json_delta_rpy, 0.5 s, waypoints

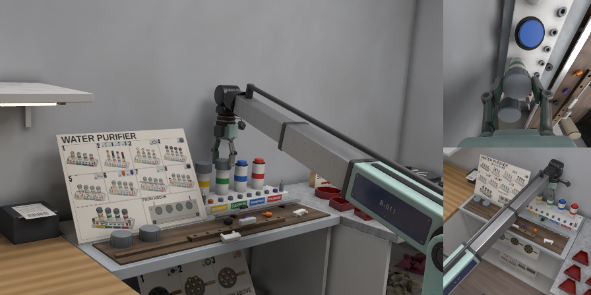R 992 -181 145, 0 0 -100, -97 -25 0, 54. Base. Camera -327 943 495, 75 -64 -17, -64 -77 6

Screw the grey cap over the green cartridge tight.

{"arm": {"position": {"x": -0.2, "y": 0.3, "z": -0.9}, "rotation": {"roll": 0.0, "pitch": 0.0, "yaw": 0.3}, "grip": 0.67}, "base": {"forward": -0.5, "left": 0.0, "turn_left": 0.0}}
